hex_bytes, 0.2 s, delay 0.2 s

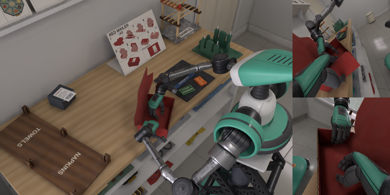R 78 1307 1138, 25 97 -8, -76 14 -64, 19, tips 15 29 124, 21 64 125, 4 64 125, -12 64 122, -27 67 110. L 46 1302 997, 7 98 21, -34 22 -91, 9, tips 15 -38 122, 20 -61 124, 5 -62 123, -13 -65 121, -27 -66 109. Base. Camera 1330, 0 71 70, 100 0 0

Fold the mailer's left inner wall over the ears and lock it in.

800800800800800800C44800800800800800800800800800800800800800800800800800800800800800FFF80080080080680680D7FF8187FB800812800800800800800800800
